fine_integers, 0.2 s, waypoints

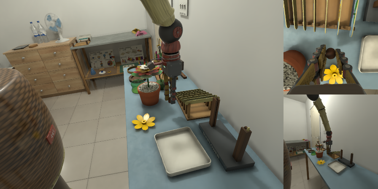R 644 145 99, -1 0 -100, 0 -100 0, 24. Camera 440 -386 489, 12 84 -54, 97 -22 -12
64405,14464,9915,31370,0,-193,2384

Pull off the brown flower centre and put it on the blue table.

64026,13911,5297,31421,3,-16,1563
